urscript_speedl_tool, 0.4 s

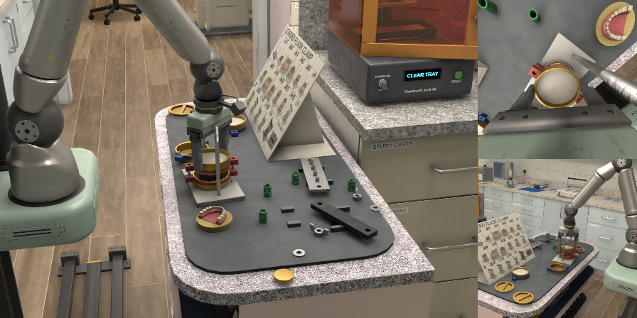R -81 655 1353, 0 100 0, -57 0 -82, 88. Base. Camera 741, -1 44 90, 100 3 0

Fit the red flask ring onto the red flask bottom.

speedl(in_tool([0.001, -0.001, 0.020, 0.01, -0.01, 0.00]), a=5)
rq_move(74)
set_base([0.000, 0.000, 0.000])
